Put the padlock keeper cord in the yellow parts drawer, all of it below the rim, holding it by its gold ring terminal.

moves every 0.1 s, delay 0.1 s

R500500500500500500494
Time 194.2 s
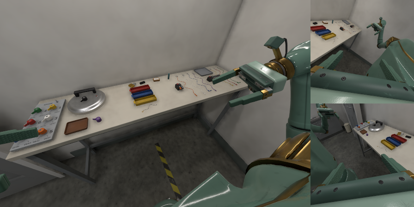C544 R554553319413549499499501600110e614584278 L443546269583528548555468423110e381582196

R495501502499502499500
R486502507497505497493
R477503512496508495500
R471504515495511493494
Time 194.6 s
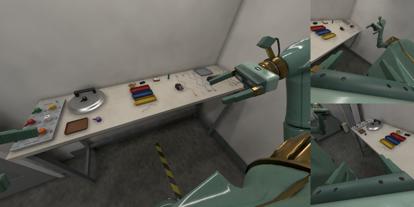C544 R548554323415553503506505600097e614583282 L443546269583528548555468423110e381582196

R466503516494513493500 L500499499
R464502517495515493494
R463503517495516493500
R465504515495516493493e498473527
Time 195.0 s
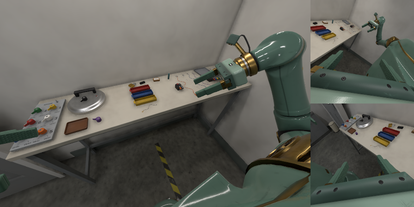C544 R534556329423562513525511596085e613577290 L443546269583529548555468423110e381582196

R467506513495515494500
R468507512495515494500e495468527
R469509511495516494494e487473530
R471509511496517495500e475487532
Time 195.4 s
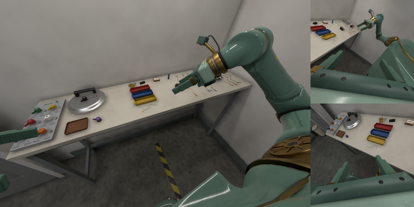C544 R520559336435572524548515586072e612563302 L444546269583529548555468423110e381582196

R472510510497517496494
R473512508497517496500
R474513506497518496493
R475514505498518496500
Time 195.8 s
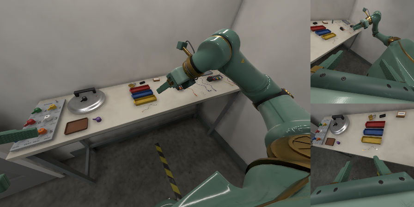C544 R507565340448578535570515570059e599561316 L443546269583529548555468423110e381582196

R476515504498517496494e466493521
R476516503499518497500e467486519
R477516502499518497494e467483517
R478516502499517496500e466479516
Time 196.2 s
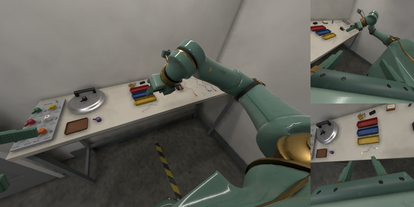C544 R497572342464582545587513547047e583558326 L443546269583529548555468423110e381582196

R479517501500517496493e466471515
R481518500501517496500e466466512
R483519499502517496494e464467509
R485521497503517496500e460470506
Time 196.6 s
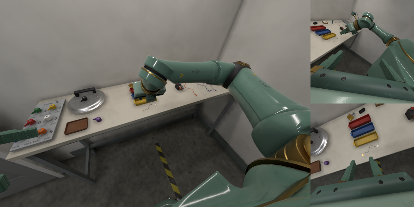C544 R487580343482583552597507522034e568546332 L444546269583528548555468423110e381582196

R487521497504516496500e458475502
R489518497506514497500e460479499
R491514497506512498500e464484497
R494510498505509499500e474490497
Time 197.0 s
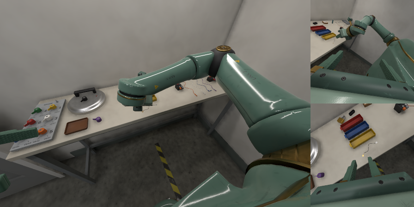C544 R482589342500579561600501499034e550535333 L443546269583528548555468423110e381582196

R497505499504505500500e484493497
hold
R500500499
hold
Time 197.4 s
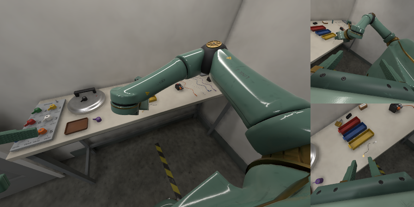C544 R480591342505576565600500492034e542531332 L443546269583528548555469423110e381582196

hold
R501508508500504499497e497501500
R502517516500508499493e495502500
R503524521500510500500e492504499
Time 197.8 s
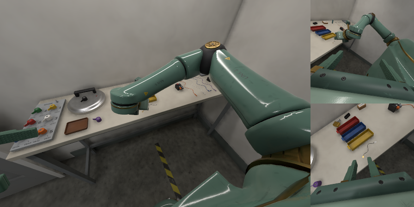C544 R480593344508576564599500488027e542531332 L443546269583528548555468423110e381582196

R503527524500512500500e491506499
R503527521500511500500e488506498
R503524517500509501500e486503497
R502518511500507501500e491503498
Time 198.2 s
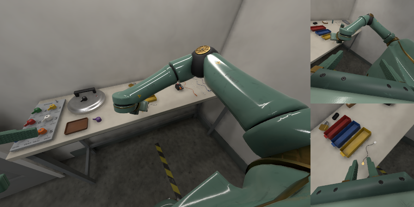C544 R482605354519576562596499472027e537534331 L443546269583528548555468423110e381582196

R502513506500504500500e494504499
hold
R501501500
hold
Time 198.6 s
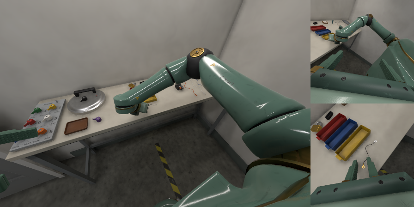C544 R482610356522576561594500467027e534535331 L444546269583528548555468423110e381582196

hold
R500504500500500500488
R500508499
R500508499
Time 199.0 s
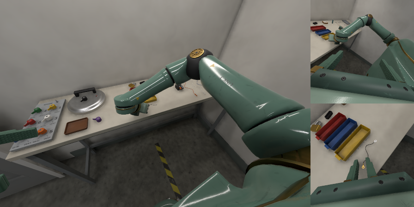C544 R482612356522576561594500467015e534536331 L443546269583528548555468423110e381582196

R500505500
hold
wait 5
R501499499
hold
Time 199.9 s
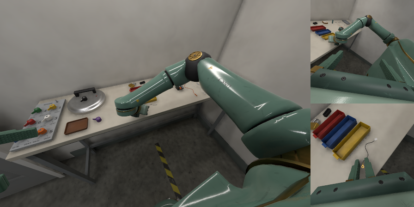C544 R482613356522576561594500467015e534537331 L443546269583528548555468423110e381582196

hold
hold
R500501500
R500502500
hold
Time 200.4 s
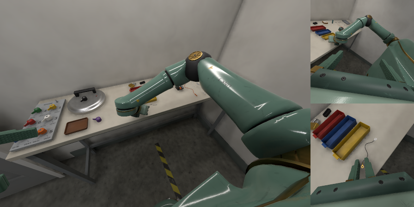C544 R482614356522576561594500467015e534538331 L443546269583528548555468423110e381582196

hold
R500500500
R500499500500500500497
hold
R500499500500500500497
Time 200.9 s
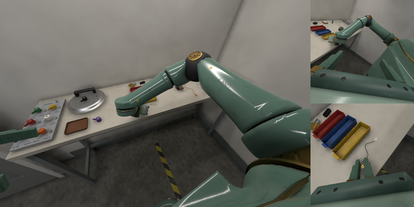C544 R482613356522576561594500467012e533538331 L443546269583528548555468423110e381582196

hold
R500500500500500501497
hold
R501498499
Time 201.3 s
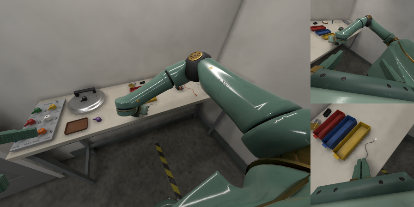C544 R482613357521576561594500467002e534538331 L443546269583528548555468423110e381582196

R500492500500499500500
R500483500500498500497
R499474501501494499500
R498468502501489499500
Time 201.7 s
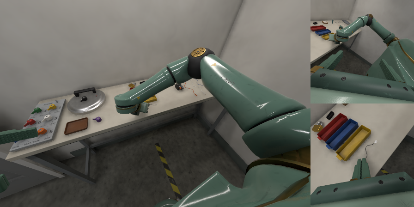C544 R482607357519576563596500471001e536533331 L443546269583528548555468423110e381582196

R496461504500486500507
R494457506500484500500
R491457510501484500500
R488460514501484500500
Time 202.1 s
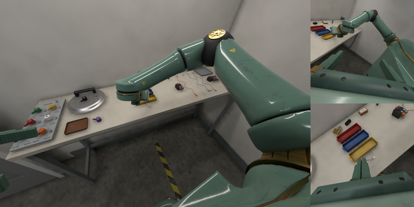C544 R480591359505575565600500492001e542524331 L443546269583528548555468423110e381582196

R486470517501486500500
R485480518501489500500
R487490515501492500500
R490497511501494501500
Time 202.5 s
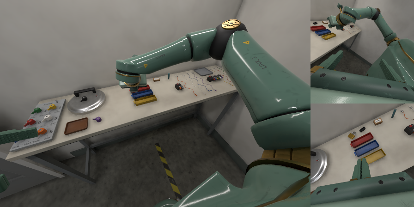C544 R474579366493575566599500511002e547519330 L443546269583528548555468423110e381582196

R495500505
hold
hold
hold
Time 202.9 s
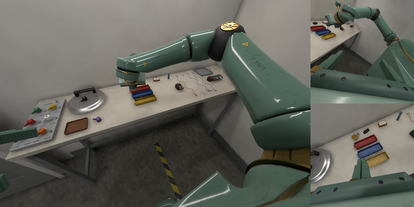C544 R472579369490574566599500515002e547520331 L444546269583528548555468423110e381582196

hold
hold
hold
hold
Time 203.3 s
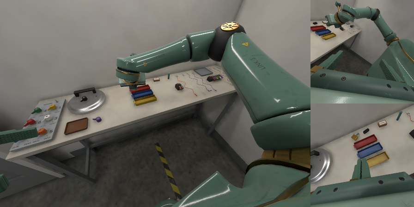C544 R472579368490574566599500515002e547520331 L443546269583528548555468423110e381582196

hold
hold
hold
hold
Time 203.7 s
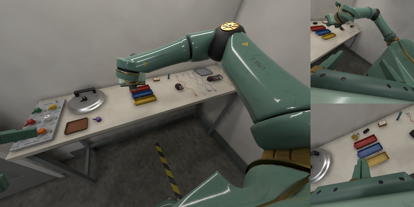C544 R472579368490574566599500514002e547520331 L443546269583528548555468423110e381582196

hold
hold
hold
hold
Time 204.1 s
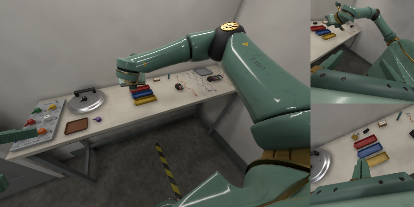C544 R472579368490574566599500515002e547520331 L443546269583528548555468423110e381582196

hold
hold
hold
hold
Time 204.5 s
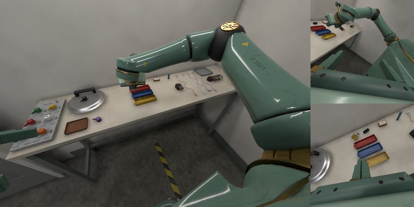C544 R472579368490574566599500515002e547520331 L443546269583528548555468423110e381582196

hold
hold
hold
hold
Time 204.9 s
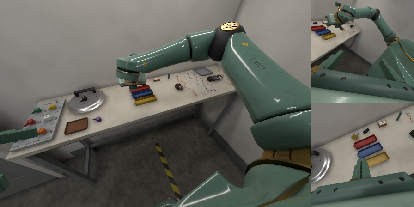C544 R472579368490574566599500514002e547520331 L443546269583528548555468423110e381582196

hold
hold
hold
hold
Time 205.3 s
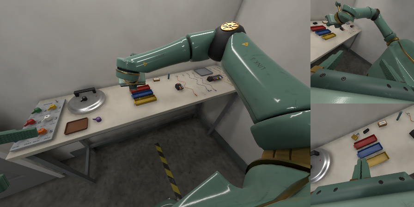C544 R472579368490574566599500514002e547520331 L443546269583528548555468423110e381582196

hold
hold
hold
hold
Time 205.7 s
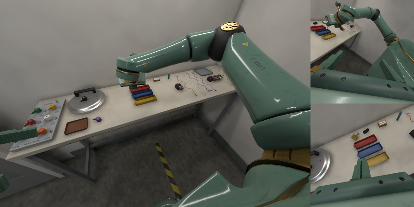C544 R472579368490574566599500514002e547520331 L443546269583528548555468423110e381582196

hold
hold
hold
hold
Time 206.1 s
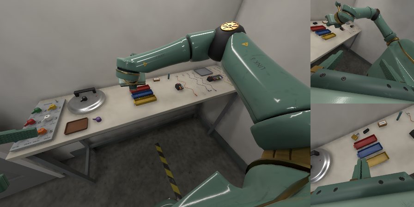C544 R472579368490574566599500514002e547520331 L443546269583528548555468423110e381582196

hold
hold
hold
hold
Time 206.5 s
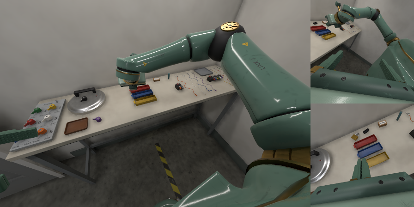C544 R472579368490574566599500514002e547520331 L443546269583528548555468423110e381582196

hold
hold
hold
hold
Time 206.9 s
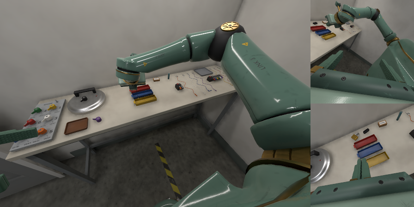C544 R472579368490574566599500514002e547520331 L443546269583528548555468423110e381582196

hold
hold
hold
hold
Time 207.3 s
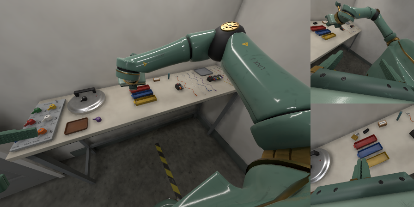C544 R472579368490574566599500514002e547520331 L443546269583528548555468423110e381582196

hold
hold
hold
hold
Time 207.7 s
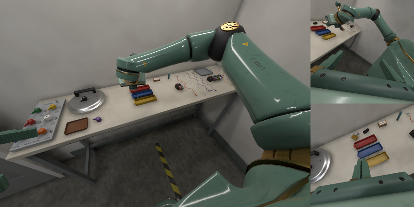C544 R472579368490574566599500514002e547520331 L443546269583528548555468423110e381582196

hold
hold
hold
hold
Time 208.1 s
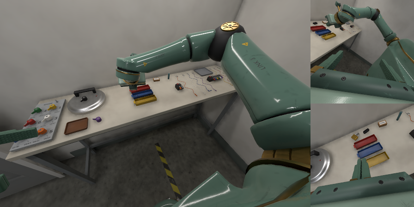C544 R472579368490574566599500514002e547520331 L443546269583528548555468423110e381582196

hold
hold
hold
hold
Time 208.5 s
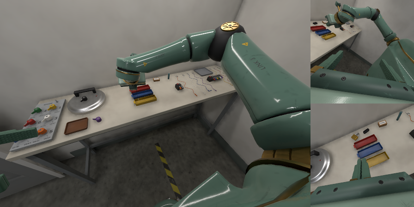C544 R472579368490574566599500514002e547520331 L443546269583528548555468423110e381582196

hold
hold
hold
hold
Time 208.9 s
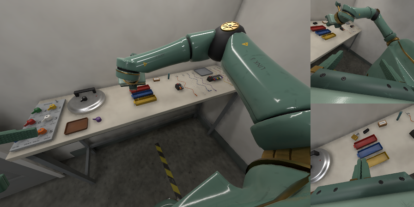C544 R472579368490574566599500514002e547520331 L443546269583528548555468423110e381582196

hold
hold
hold
hold
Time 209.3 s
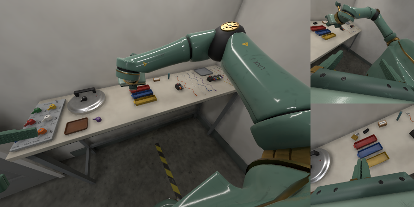C544 R472579368490574566599500514002e547520331 L443546269583528548555468423110e381582196

hold
hold
hold
hold
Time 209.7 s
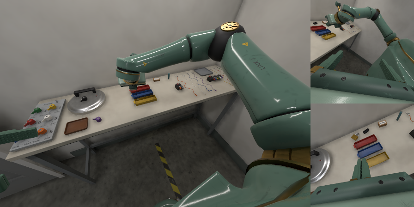C544 R472579368490574566599500514002e547520331 L443546269583528548555468423110e381582196

R499509500500499500500
R498519500
R500526501
R505529503500500500500
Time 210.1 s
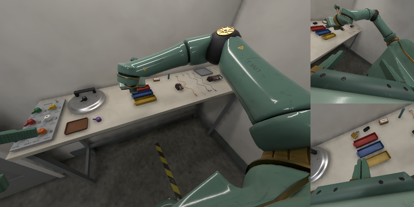C544 R471585369490574566599500515002e546523331 L443546269583528548555468423110e381582196

R514528507
R522524510e516511503
R526521511
R527519512
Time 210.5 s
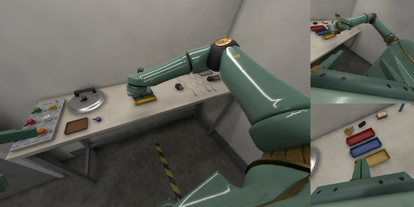C544 R478597372490574566599500515002e550529333 L443546269583528548555468423110e381582196

R527518513
R527518513
R523518511
R519518509
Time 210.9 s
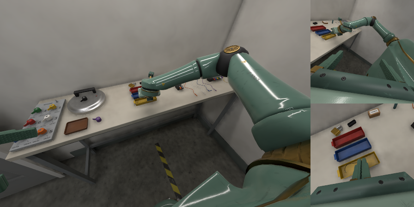C544 R490605378490574566599500515002e560534333 L443546269583528548555468423110e381582196

R512515507
R507511504
R503506501
hold
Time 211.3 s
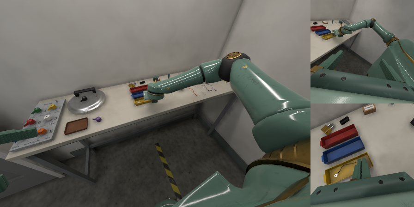C544 R495611381490574566599500515002e564539333 L444546269583528548555468423110e381582196

R501499500
hold
hold
hold
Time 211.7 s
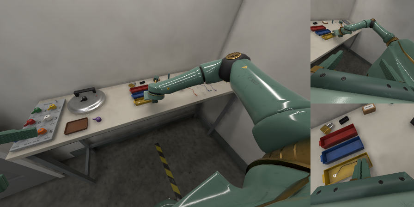C544 R495612381490574566599500515002e564539333 L444546269583528548555468423110e381582196

hold
hold
hold
hold
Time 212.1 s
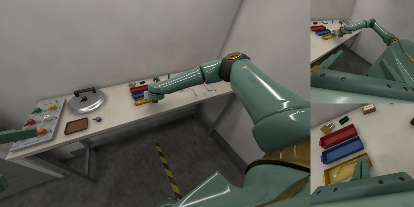C544 R495611381490574566599500515002e564539333 L444546269583528548555468423110e381582196

hold
hold
hold
hold
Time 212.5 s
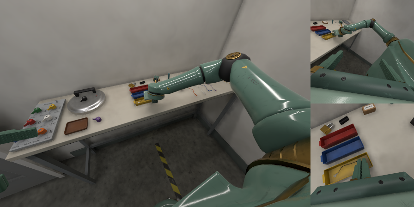C544 R495611381490574566599500515002e564539333 L444546269583528548555468423110e381582196

hold
hold
hold
hold
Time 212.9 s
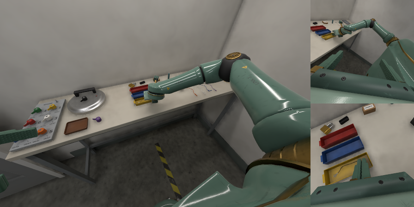C544 R495611381490574566599500515002e564539333 L444546269583528548555468423110e381582196

hold
hold
hold
hold
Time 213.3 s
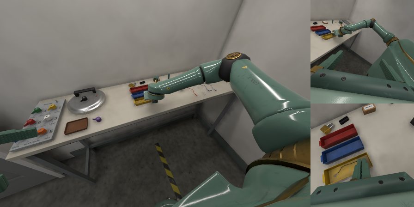C544 R495611381490574566599500515002e564539333 L444546269583528548555468423110e381582196

R500499500500500500510
R500499500500500500507
hold
R500500499
R500497499
